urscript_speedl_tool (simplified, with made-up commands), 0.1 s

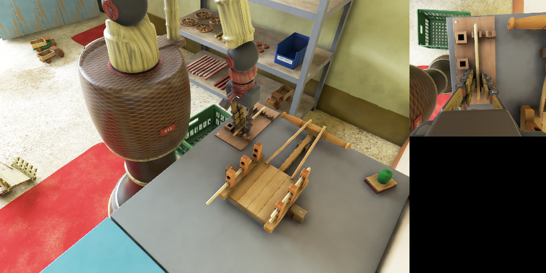R 130 657 712, 11 99 13, 76 0 -65, 23. Base. Camera 689, 0 71 71, 100 0 0

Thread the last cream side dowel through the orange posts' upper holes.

speedl(in_tool([0.001, 0.004, -0.005, 0.00, 0.00, 0.00]), a=5)
rq_move(255)
set_base([0.000, 0.000, 0.00])
